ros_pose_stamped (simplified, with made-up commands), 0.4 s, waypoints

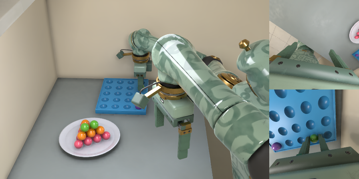R 236 -679 30, -1 -1 -100, -42 -91 1, 29. L 407 -66 282, 0 0 -100, 0 -100 0, 110. Base. Camera 704 502 813, -30 -79 -53, -93 36 -1
right_pose: {position: {x: 0.2362, y: -0.6785, z: 0.0295}, orientation: {x: 0.976, y: -0.218, z: -0.002, w: 0.005}}
right_gripper: {position: 0.0293}
left_pose: {position: {x: 0.4067, y: -0.0658, z: 0.2820}, orientation: {x: -1.000, y: 0.000, z: 0.001, w: 0.000}}
left_gripper: {position: 0.1100}
base: {forward: 0.0000, left: 0.0000, turn_left: 0.000}

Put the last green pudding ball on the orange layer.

right_pose: {position: {x: 0.2360, y: -0.6782, z: 0.0297}, orientation: {x: 0.977, y: -0.213, z: -0.002, w: 0.004}}
right_gripper: {position: 0.0239}
left_pose: {position: {x: 0.4066, y: -0.0660, z: 0.2821}, orientation: {x: -1.000, y: 0.000, z: 0.000, w: 0.000}}
base: {forward: -0.0003, left: -0.0003, turn_left: 0.001}
